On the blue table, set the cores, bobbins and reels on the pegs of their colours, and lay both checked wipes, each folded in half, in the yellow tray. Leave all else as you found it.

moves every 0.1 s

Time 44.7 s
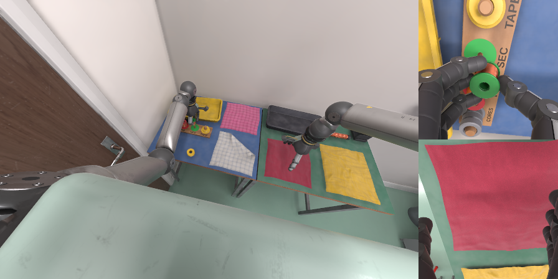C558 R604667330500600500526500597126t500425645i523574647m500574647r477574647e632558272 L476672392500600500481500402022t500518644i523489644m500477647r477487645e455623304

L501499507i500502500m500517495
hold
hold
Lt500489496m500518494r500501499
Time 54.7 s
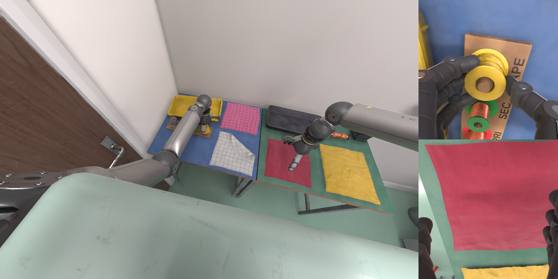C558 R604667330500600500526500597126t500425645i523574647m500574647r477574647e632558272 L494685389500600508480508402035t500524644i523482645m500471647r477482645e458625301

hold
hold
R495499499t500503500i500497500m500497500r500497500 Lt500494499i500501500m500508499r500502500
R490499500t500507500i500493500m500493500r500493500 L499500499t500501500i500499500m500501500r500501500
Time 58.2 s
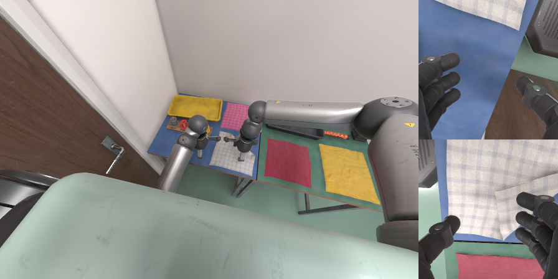C558 R541670337500600506507494600064t500458645i523539647m500539647r477539647e599566304 L490670341501600507493507400063t500541644i523460646m500460646r477460646e451640261

L500500500 B520507464
B529510449
B533510444
B531510446
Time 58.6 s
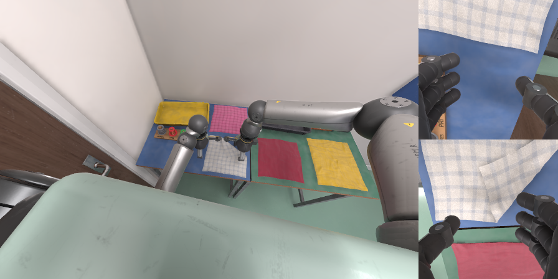C558 R541671338500600506507494600064t500458645i523539647m500539647r477539647e599566304 L490670342501600506493506400063t500541644i523460646m500460646r477460646e451640261

B524508457
B514505473
hold
hold
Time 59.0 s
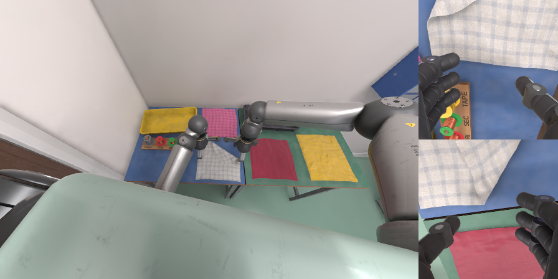C558 R540671336500600506507494600064t500458645i523539647m500539647r477539647e599565302 L489670340501600506493506400063t500541644i523460646m500460646r477460646e450640258

hold
hold
L500501503
hold
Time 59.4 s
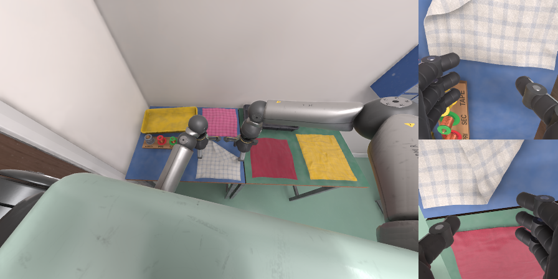C558 R541671337500600506507494600064t500458645i523539647m500539647r477539647e599566304 L490670341501600506493507400063t500541644i523460646m500460646r477460646e451640261

hold
hold
hold
hold
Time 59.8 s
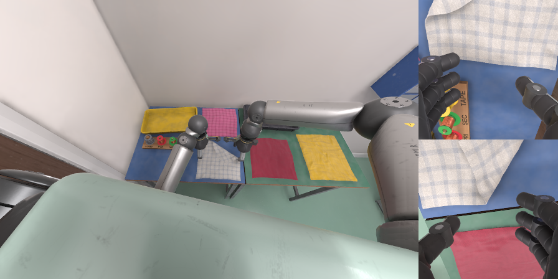C558 R541670337500600506507494600064t500458645i523539647m500539647r477539647e599566304 L489670341501600507493507400063t500541644i523460646m500460646r477460646e451640260

R496503497499498501500 L500504500
R490507493498495502500 L500509500499500500500
R483512487496491504500 L500515500498500500500
R477515484495488506500 L500521500498500500500
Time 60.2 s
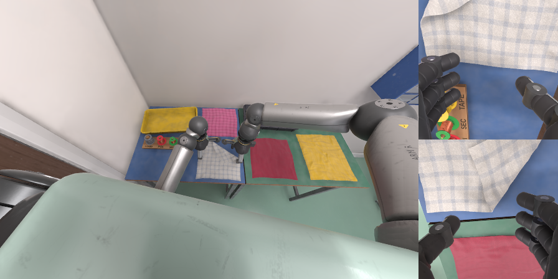C558 R537674334497600502500498600064t500458645i523539647m500539647r477539647e597568304 L490674341501600505493505400063t500541644i523460646m500460646r477460646e450640260

R473518482495486507500 L501528500498500500500
R472519481494485507500 L501532500497500500500
R471519480494484507500 L500530500
R473520482494485507500 L500526500499500500500
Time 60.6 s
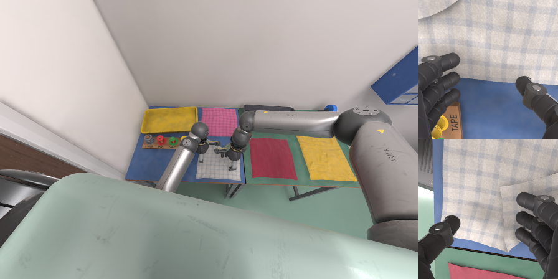C558 R525682326487599492478505597064t500458645i523539647m500539647r477539647e592575305 L490686342500600501493501400063t500541644i523460646m500460646r477460646e450640261

R481522487496490505500e483514503 L500519499
R491523493498495502500 L500513499
R497520496 L500510499
R500513498 L500507499
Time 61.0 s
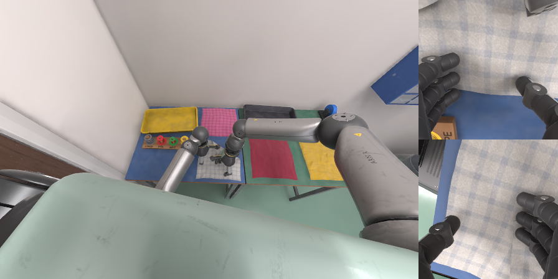C558 R519692323484598486468509594064t500458645i523539647m500539647r477539647e586581306 L490694342500600501493501400063t500541644i523460646m500460646r477460646e448640261

R501506499 L500503499
R501505498r500502501 L500503499r500500501
Lt500501501
Rr500503502
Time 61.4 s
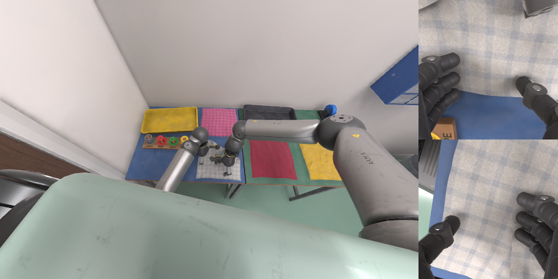C558 R519692324484598488468507594064t500458645i523539647m500539647r477538645e586581306 L490694343500600501493501400063t500541644i523461646m500460646r477460646e448640262

R502504499 Lt500501501i500499501
R506502504r500504502 L500502499m500499501r500500501
R510500509 Li500498501
R515500515r500506502
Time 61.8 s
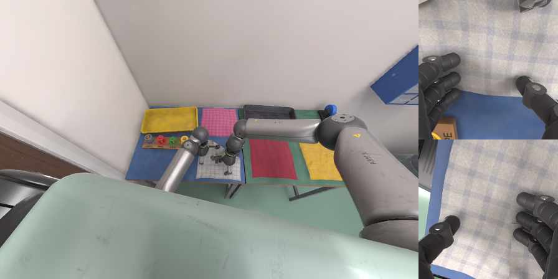C558 R521692325484598487468507594064t500458645i523539647m500539647r477537646e587581306 L490694343500600501493501400063t500541645i523461647m500461647r477460647e449640262

R516500519 Lt500501500
R516500519r500507501
R516501519 Li500497500r500499500
R516501519e497497502 Lm500498500
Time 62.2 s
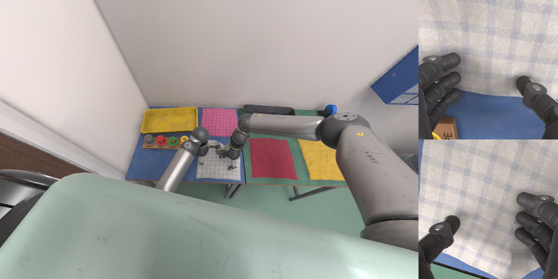C558 R527692333484598487468508594064t500458645i523539647m500539647r477539647e587580306 L490694343500600501493501400063t500541645i523461647m500461647r477461647e448640262

R517501520r500506501e497494502 Lt500502500
R517501520r500506501 L500502499i500497500
R517501520 Lm500498500
R516501519 Li500497500
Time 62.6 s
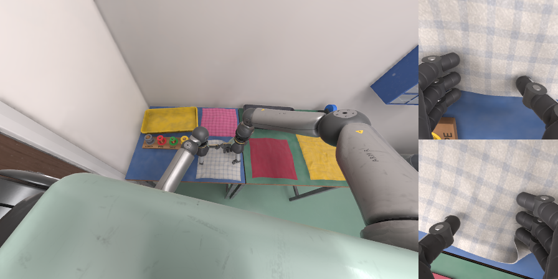C558 R533692342484598486468508594064t500458645i523539647m500539647r477540647e586578307 L490694343500600501493501400063t500541645i523460647m500461647r477460647e448640262

R516501519
R516501518r500505500 Lr500498500
R516501518 Lm500497500
R515502516
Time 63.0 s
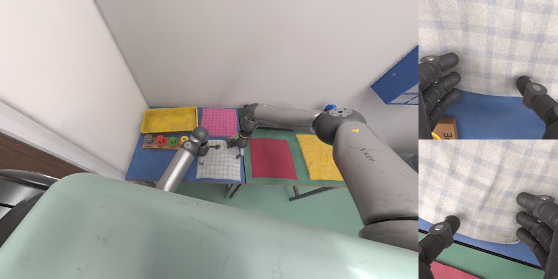C558 R539692350484598486468508594064t500458645i523539647m500539647r477541647e583578308 L490694342500600501493501400063t500541645i523459647m500461647r477460646e448640262

R512500513
R508494507r500503500 L500499498
R503486501500501500500r500502500 L500495498i500499500
R500479495501504499500r500497500 L500489499t500501500
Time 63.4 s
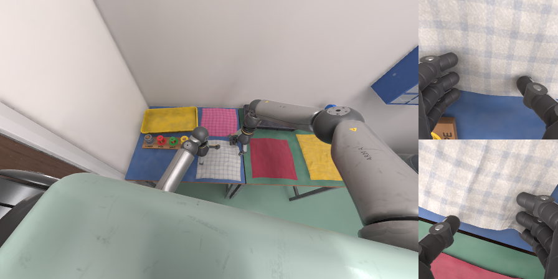C558 R543689353484598486469508595064t500458645i523539647m500539647r477544647e583576308 L490693342500600501493501400066t500543645i523458647m500459647r477459647e448640260

R500476489503507497500r500496500e521483498 L500484499t500499500i500501500m500501500r500500501
R499478482504511495500 L500479498501500500500r500501500
R499482478505515494500 L499475498502500500500i500502500
R498485477506517493500 L498474498502500500500
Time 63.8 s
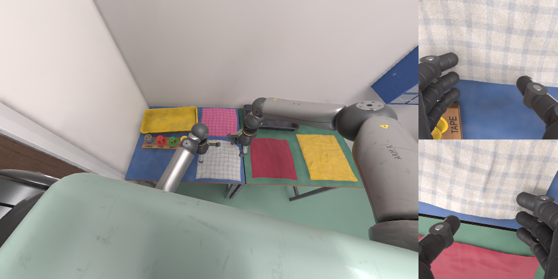C558 R542681347489599494484504599064t500458645i523539647m500539647r477541647e594570305 L490685342500600502492502400065t500542645i523459647m500459647r477460647e449640260

R498485478506517493500 L498474498503500500500i500501500m500501500
R498486479505515494500 L498478498
R498489481504513495500 L498483498502500500500
R498492486503510496500 L499487499
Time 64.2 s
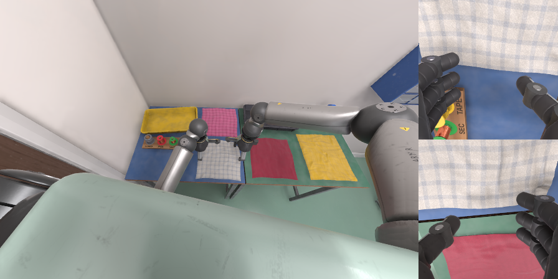C558 R542675338498600504507496600064t500458645i523539647m500539647r477541647e600569303 L489675341501600506492506400064t500542645i523460647m500460647r477460647e449640260

R499495491502506497500 L498492498501500500500
R500497495 L499495499
R500499498
hold
